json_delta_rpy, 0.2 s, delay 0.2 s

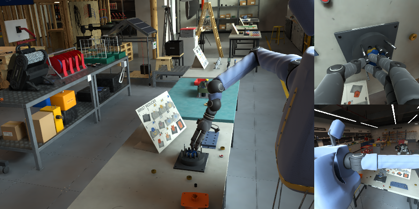R 573 -326 83, 36 19 -91, 15 95 26, 0, tips 0 -13 177, 15 13 179, -15 6 177. Base. Camera 282 1134 871, 31 -89 -33, -95 -31 -5

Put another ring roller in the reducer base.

{"arm": {"grip": 0.03, "thumb": {"thumb_x": 0.0, "thumb_y": -3.0, "thumb_z": 0.4}, "index": {"index_x": 0.0, "index_y": 3.7, "index_z": 0.6}, "middle": {"middle_x": 0.0, "middle_y": 3.5, "middle_z": 0.1}}}
